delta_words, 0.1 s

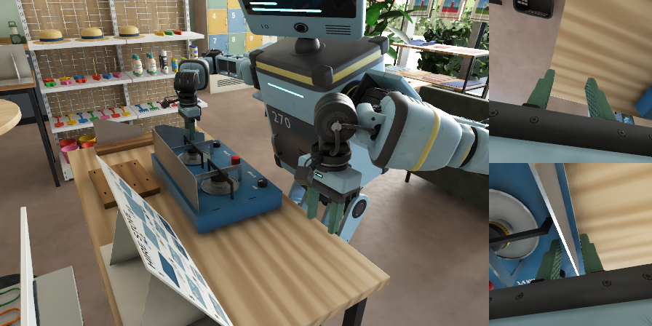R -209 505 1208, -1 100 0, -49 0 87, 28. L 153 398 531, 1 100 -1, -57 1 82, 46. Base. Camera 614, 0 46 89, 100 0 0

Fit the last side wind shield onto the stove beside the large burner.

R up 13 L right 0 B500500500
